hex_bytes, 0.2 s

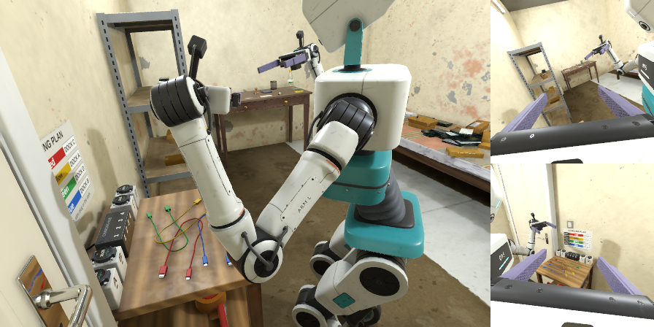R 103 93 1101, -71 14 -69, -67 16 72, 128. L -96 105 640, 2 14 99, 99 15 -5, 128. Base. Camera 511, -3 41 91, 100 7 0

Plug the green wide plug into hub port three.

80080080080080080000080180780280080080000093F814999
